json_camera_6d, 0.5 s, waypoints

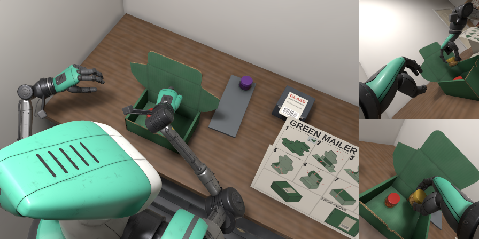R -49 -44 1177, 1 28 96, 21 -94 27, 40, tips 15 27 124, 24 79 125, 6 84 125, -10 43 56, -22 41 51. L -285 -120 1170, 75 8 66, -58 57 59, 37, tips 15 -21 124, 24 -73 125, 6 -72 125, -10 -40 66, -22 -39 60. Base. Camera 1124, 5 -52 -85
{"right": {"position": [-0.049, -0.044, 1.177], "rotation": [-0.977, -0.202, 0.066, 0.212, -0.940, 0.269], "gripper": 0.040, "thumb": [0.015, 0.027, 0.124], "index": [0.024, 0.079, 0.125], "middle": [0.006, 0.084, 0.125], "ring": [-0.010, 0.043, 0.056], "little": [-0.022, 0.041, 0.051]}, "left": {"position": [-0.285, -0.120, 1.170], "rotation": [0.326, 0.820, -0.470, -0.576, 0.567, 0.589], "gripper": 0.037, "thumb": [0.015, -0.021, 0.124], "index": [0.024, -0.073, 0.125], "middle": [0.006, -0.072, 0.125], "ring": [-0.010, -0.040, 0.066], "little": [-0.022, -0.039, 0.060]}, "base": [0.000, 0.000, 0.000]}

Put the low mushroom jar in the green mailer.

{"right": {"position": [-0.053, -0.008, 1.235], "rotation": [-0.977, -0.202, 0.066, 0.212, -0.940, 0.268], "gripper": 0.025, "thumb": [0.017, 0.044, 0.119], "index": [0.023, 0.071, 0.124], "middle": [0.006, 0.075, 0.124], "ring": [-0.010, 0.043, 0.056], "little": [-0.021, 0.041, 0.051]}, "left": {"position": [-0.285, -0.120, 1.170], "rotation": [0.326, 0.820, -0.470, -0.576, 0.567, 0.589], "gripper": 0.037, "thumb": [0.015, -0.021, 0.124], "index": [0.024, -0.072, 0.125], "middle": [0.006, -0.072, 0.125], "ring": [-0.010, -0.040, 0.066], "little": [-0.021, -0.039, 0.059]}, "base": [0.000, 0.000, 0.000]}
